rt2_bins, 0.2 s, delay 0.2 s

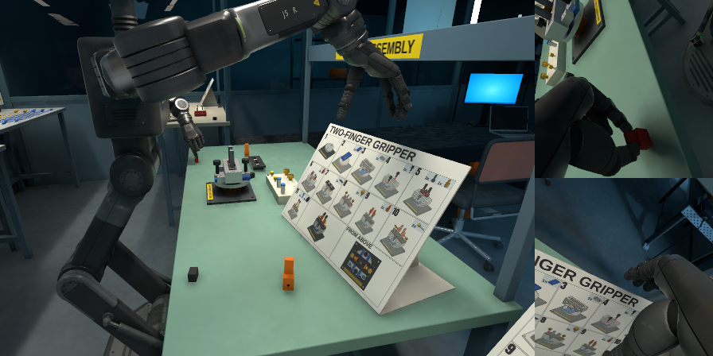R 508 -418 330, 0 0 -100, 100 0 0, 96, tips 15 -12 123, 21 106 124, 4 106 125, -13 107 122, -28 104 102. L 134 378 38, 25 5 -97, -19 98 0, 4, tips 15 -32 124, 16 -59 126, 6 -44 75, -10 -41 66, -21 -39 60. Base. Camera 181 -995 429, 19 92 -35, 98 -20 0

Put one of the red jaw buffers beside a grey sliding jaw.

0 128 128 128 128 128 128 0 128 128 128 128 128 128 128 128 128 128 128 128 128 128 128 128 128 138 128 128 128 255 128 122 126 129 133 126 128 128 127 128 128 126 128 128 127 128 128 128
